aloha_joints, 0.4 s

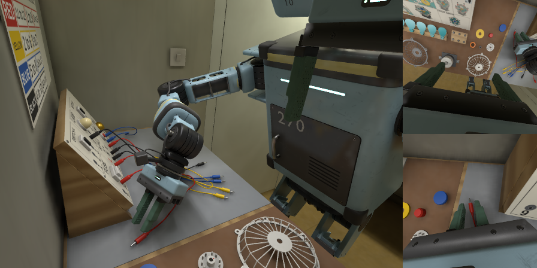R joints 89 29 -90 107 37 -67 64, 541 -47 51, 57 22 -79, 38 -93 1, 22. L joints 148 47 -98 109 122 -101 63, 398 220 370, 0 0 -100, 0 -100 0, 110. Torso joints 463. Base. Camera 621 319 441, -47 -79 -41, -87 48 7
[2.590, 0.817, -1.711, 1.895, 2.128, -1.762, 1.101, 1.00, 1.562, 0.506, -1.564, 1.860, 0.641, -1.171, 1.114, 0.20, 0.463, 0.000, 0.000, 0.000]

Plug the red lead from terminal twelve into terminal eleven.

[2.589, 0.817, -1.711, 1.895, 2.128, -1.762, 1.101, 1.00, 1.543, 0.504, -1.569, 1.847, 0.621, -1.157, 1.115, 0.20, 0.463, 0.000, 0.000, 0.000]
